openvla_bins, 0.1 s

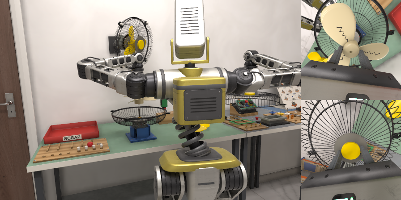R 574 -43 1215, 4 99 16, -81 -6 58, 54. L -66 -26 1195, 4 99 15, -71 -8 70, 50. Base. Camera 407, -4 -99 -16

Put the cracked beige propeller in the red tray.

128 128 128 128 128 128 102 120 129 124 128 130 128 94 128 128 128
